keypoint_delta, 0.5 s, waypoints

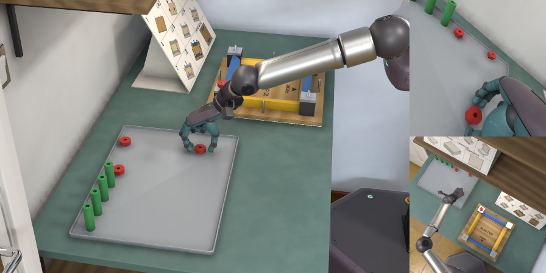R -9 932 1300, 0 100 0, -98 0 21, 40, tips 14 19 124, 24 74 125, 6 75 125, -10 40 66, -21 39 59. Base. Camera 1755, 0 57 82, 100 0 0

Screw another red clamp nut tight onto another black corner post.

R500502499483500506517500499t501510499i499495499m500495499r500500500l500500499 B500500500
